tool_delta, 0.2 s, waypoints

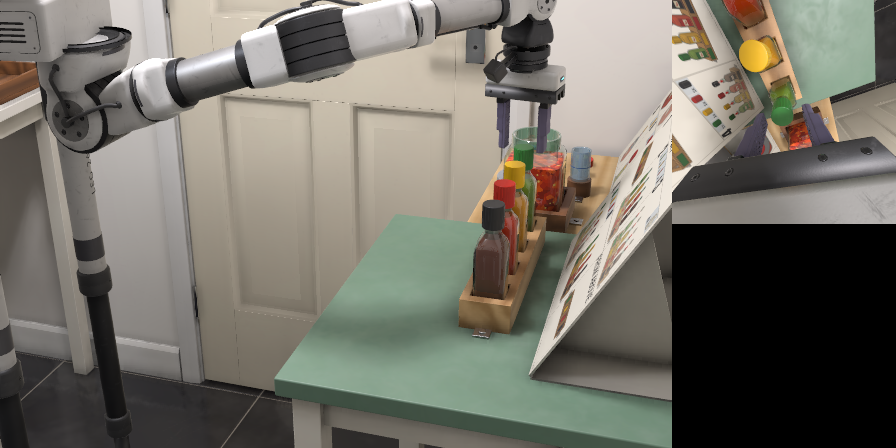R 274 527 1468, 1 100 0, -88 0 48, 50. Base. Camera 712, -1 41 91, 100 3 0

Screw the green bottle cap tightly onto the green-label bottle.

R528555447500500499525 B500501500
